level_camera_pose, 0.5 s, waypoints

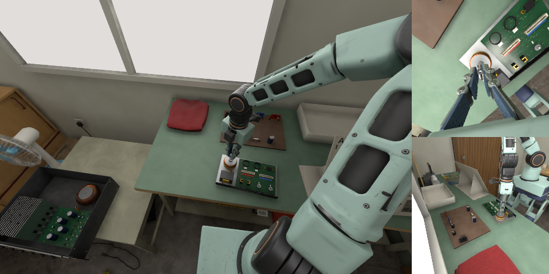R 107 599 396, -1 100 0, 71 0 -70, 12. Base. Camera 696, 0 78 63, 100 0 0
R527650349499600500571500430012 B500500500

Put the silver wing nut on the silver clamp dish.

R527653349500600499571500429000 B500499500
